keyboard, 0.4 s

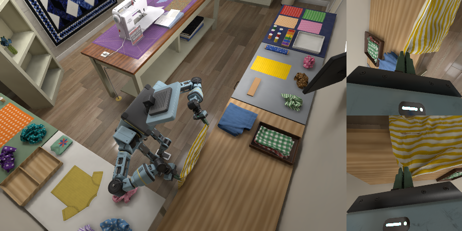R -72 1394 417, 53 83 -17, 28 2 96, 3. L 173 1394 855, 53 71 -47, -65 69 31, 2. Base. Camera 1576, -6 82 56, 100 8 0

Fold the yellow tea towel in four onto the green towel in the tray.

R> d37 f12 s21 e2 l1 x3 L> d37 f12 s21 x2
